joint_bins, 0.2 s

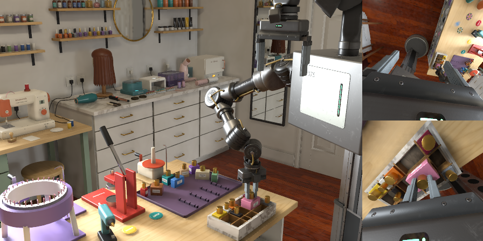R joints 46 57 -113 130 -49 -54 58, 182 -325 102, -1 0 -100, -100 2 1, 25. L joints 161 16 -123 105 -65 63 -160, 400 149 724, 0 0 -100, 45 -89 0, 110. Torso joints 914. Base. Camera 981 989 881, -33 -90 -28, -94 35 -1

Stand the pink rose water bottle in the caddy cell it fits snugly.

119 127 131 117 143 129 111 0 128 128 128 128 128 128 128 255 128 128 128 128
